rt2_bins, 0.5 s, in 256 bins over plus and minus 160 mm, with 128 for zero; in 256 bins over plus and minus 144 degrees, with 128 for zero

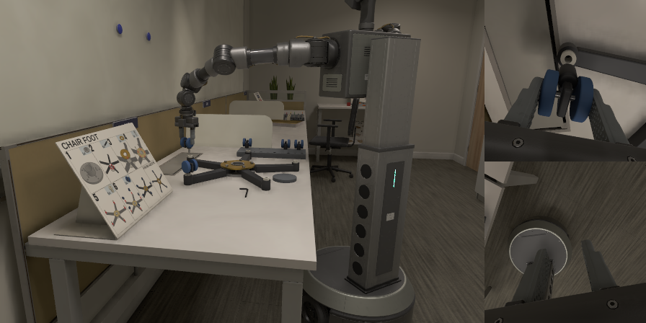R 451 -279 334, 1 0 -100, 10 -100 0, 38. L 477 691 125, 0 0 -100, -83 -56 0, 51. Base. Camera -1134 1202 429, 87 -44 -24, -45 -89 0

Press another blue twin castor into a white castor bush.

0 128 128 128 128 128 128 166 130 125 111 128 128 128 159 128 128 128
